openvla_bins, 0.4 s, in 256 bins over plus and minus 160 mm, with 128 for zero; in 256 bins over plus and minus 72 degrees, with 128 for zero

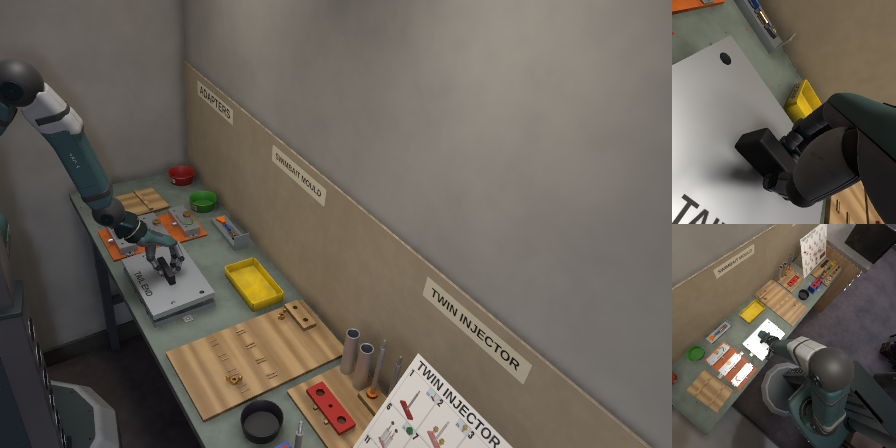R -468 127 1486, 5 92 38, 84 -25 48, 12, tips 14 34 124, 20 60 125, 3 61 124. Base. Camera 1069, 12 -82 -57

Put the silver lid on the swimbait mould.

127 132 131 127 127 126 0 128 128 128 128 128 128 128 128 128 128 128 128
